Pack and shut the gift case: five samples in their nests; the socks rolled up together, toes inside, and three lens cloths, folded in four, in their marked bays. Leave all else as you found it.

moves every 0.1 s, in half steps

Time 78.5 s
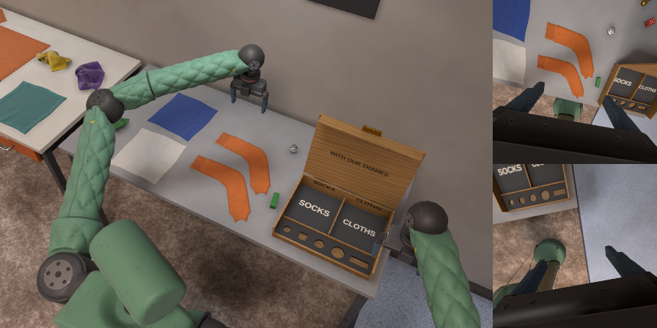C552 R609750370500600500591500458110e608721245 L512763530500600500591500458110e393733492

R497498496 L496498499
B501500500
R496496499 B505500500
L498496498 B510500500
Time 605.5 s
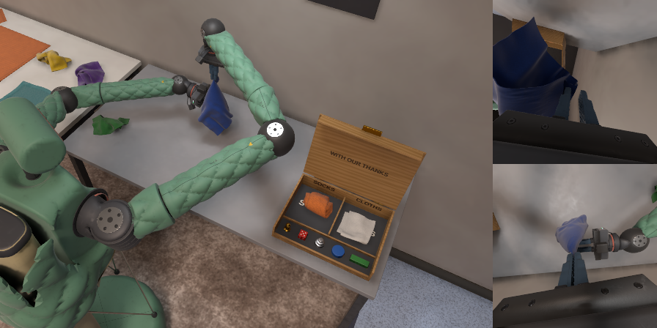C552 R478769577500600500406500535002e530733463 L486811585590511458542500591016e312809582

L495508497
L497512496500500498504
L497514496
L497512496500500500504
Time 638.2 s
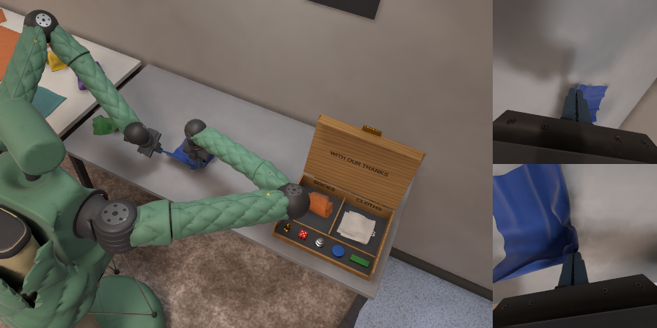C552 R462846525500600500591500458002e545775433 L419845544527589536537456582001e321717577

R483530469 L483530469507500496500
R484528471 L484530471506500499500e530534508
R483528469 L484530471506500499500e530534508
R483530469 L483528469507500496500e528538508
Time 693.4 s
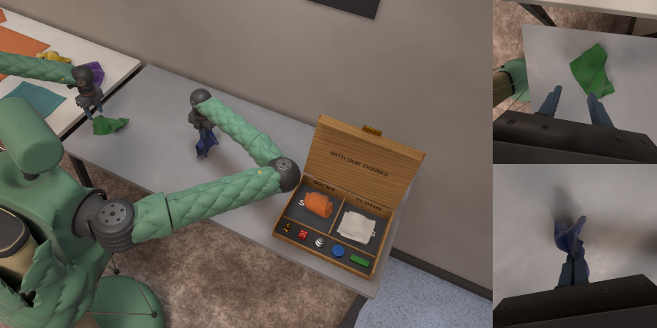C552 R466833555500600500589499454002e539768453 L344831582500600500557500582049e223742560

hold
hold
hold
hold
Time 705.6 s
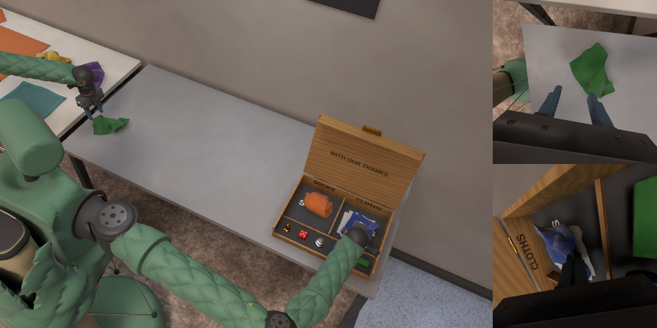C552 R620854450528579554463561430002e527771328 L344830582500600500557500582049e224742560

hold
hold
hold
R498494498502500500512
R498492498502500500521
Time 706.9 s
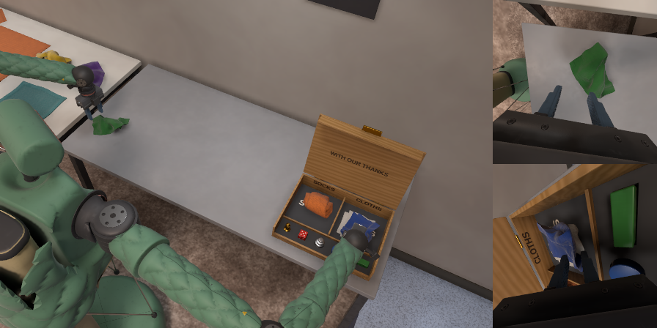C552 R617847444528579555463562430023e522771322 L344830582500600500557500582049e224742560

R481452469
R485448475
R491462486e492502489
R495484495e500504500
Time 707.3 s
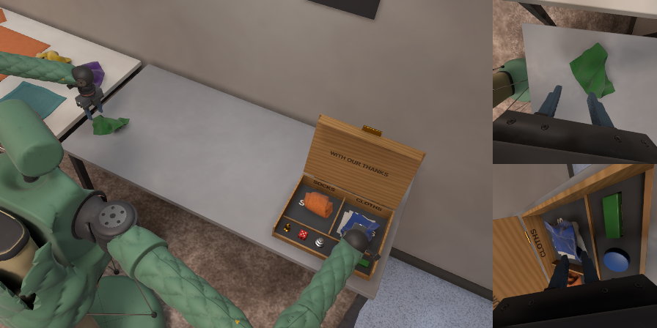C552 R615840439528579555463562430023e518770316 L344830582500600500557500582049e224742560

Re506504507
hold
R498496498
R498494498500500500504
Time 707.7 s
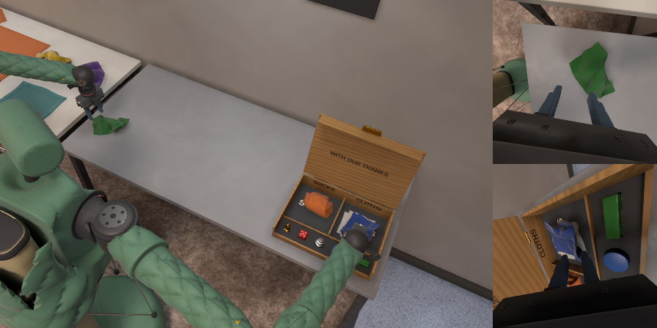C552 R615840439528579555463561430023e518771316 L344831582500600500557500582049e224742560

R500492502496500501500
R507490505491500504513
R514488509483500508500
R519486514478500511510
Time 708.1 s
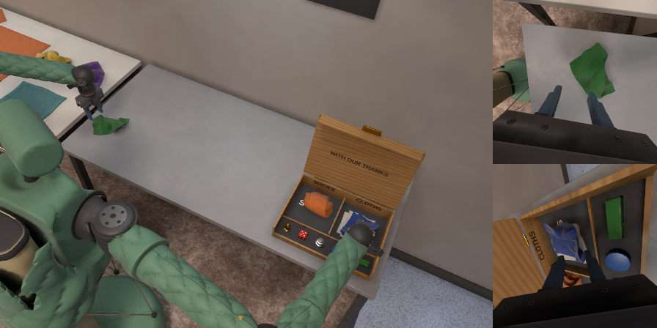C552 R617838441525584548461554425045e520770319 L344830582500600500557500582049e224742560

R524486519474502513500
R526490519471504516507
R528498517473506516500
R530502516475510515506
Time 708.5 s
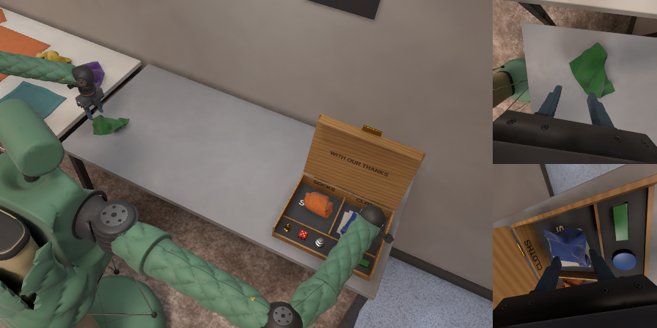C552 R623838445516594530453534418059e530768333 L344831582500600500557500582049e224742560

R530506514475512515500
R530508514475512515506
R530510514476512513500
R525510513480510512505
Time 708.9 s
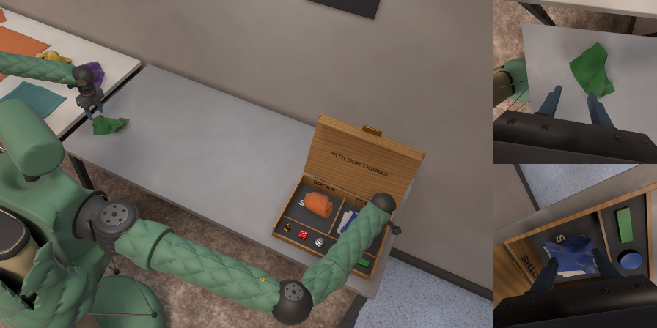C552 R630841448507599512444514419070e538769348 L344831582500600500557500582049e224742560

R521510512480510510500
R518512507482510510500
R514518507487506507500
R511524504493504504500
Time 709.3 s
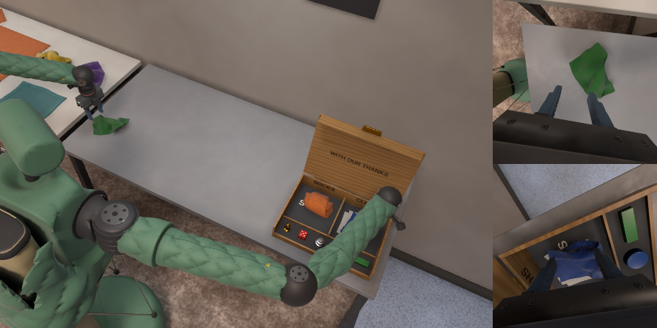C552 R634844449501600502439502421070e542770361 L344831582500600500557500582049e224742560

R507528503
R502528502498500500500
R498526500
R498524498
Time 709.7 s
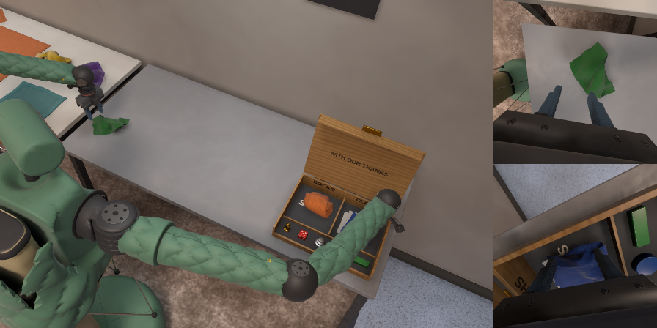C552 R635851450500600500439500421070e544772365 L344830582500600500557500582049e223742559

R498522498
R498518498
R498514500
R498512498e508498521
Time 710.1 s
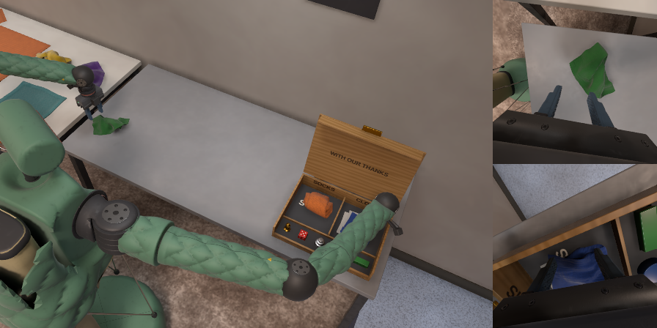C552 R635856450500600500439500421070e544772366 L344830582500600500557500582049e223742560

R496510501
R498504500
hold
hold
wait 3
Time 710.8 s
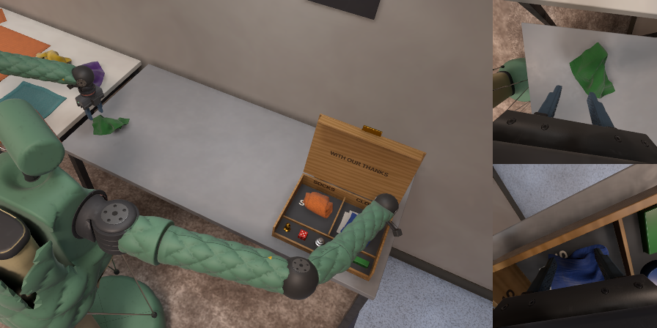C552 R635858450500600500439500421070e544772367 L344830582500600500557500582049e224742560

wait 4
R498488498
R496478499
R496462501
R492452502
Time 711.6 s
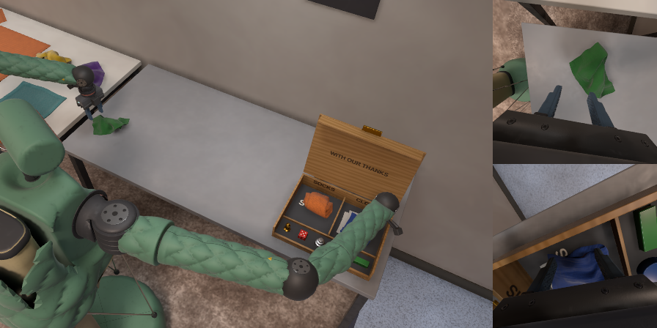C552 R635854450500600500439500421070e544771366 L344830582500600500557500582049e224742560

R479458508
R465472517
R456486523
R454494526
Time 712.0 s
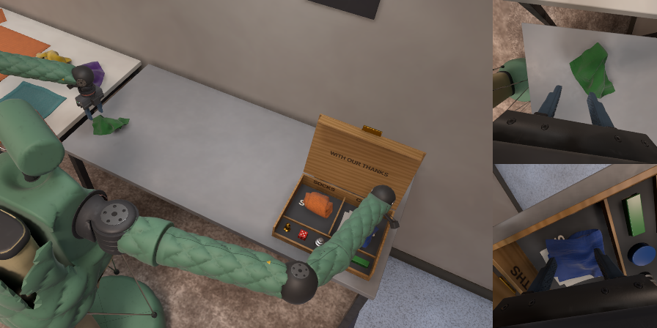C552 R630848453500600500439500421070e543770363 L344830582500600500557500582049e223742560

R456498523
R458498523
R461500518
R467504517
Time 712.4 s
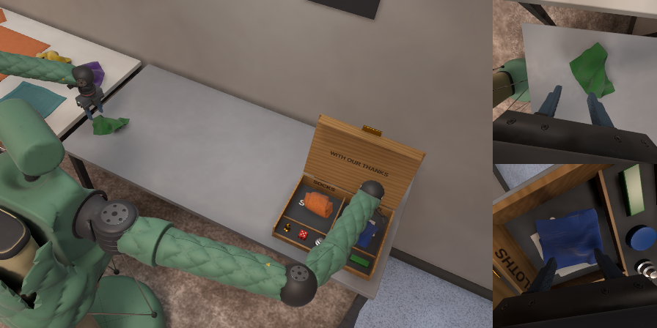C552 R621849458500600500439500421070e542770361 L344830582500600500557500582049e224742560

R478512511
R485520505
R492522500
R496520501
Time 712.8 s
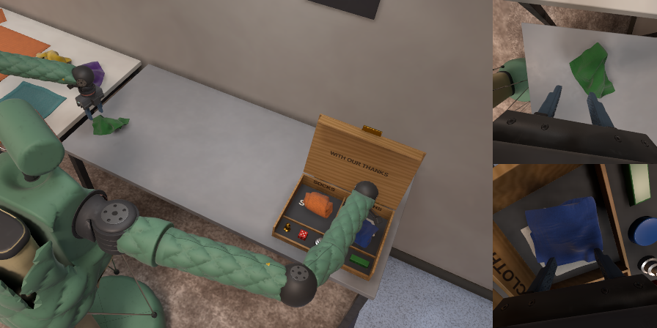C552 R618853460500600500439500421070e542771361 L344830582500600500557500582049e224742560

R498516500
R498512498
R498508498
R498506500
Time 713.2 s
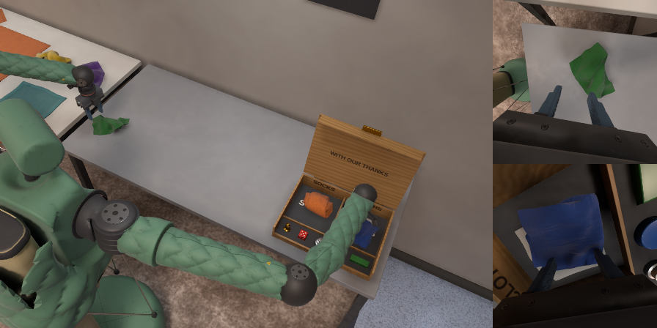C552 R618857460500600500439500421070e543771362 L344830582500600500557500582049e224742560

hold
hold
R498496498
hold
R498494498
